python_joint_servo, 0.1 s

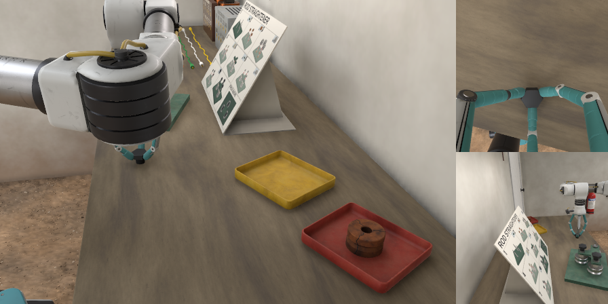R joints 94 61 -82 121 -89 95 7, 423 -208 24, 0 0 -100, -61 -79 0, 24, tips 0 -18 197, 15 10 198, -16 10 198. Torso joints 254. Base. Camera 72 -1002 465, 53 71 -46, 80 -60 0
arm.servo_j([1.648, 1.071, -1.440, 2.113, -1.554, 1.664, 0.123])
arm.gripper.move(0.024)
arm.move_thumb(0.000, -0.018, 0.197)
arm.move_index(0.015, 0.010, 0.198)
arm.move_middle(-0.016, 0.010, 0.198)
torso.move(0.254)
base.move(0.000, 0.000, 0.000)

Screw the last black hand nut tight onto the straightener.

arm.servo_j([1.665, 1.047, -1.427, 2.101, -1.533, 1.684, 0.049])
arm.gripper.move(0.045)
arm.move_thumb(0.000, 0.016, 0.183)
arm.move_index(-0.031, -0.018, 0.170)
arm.move_middle(0.030, -0.018, 0.170)
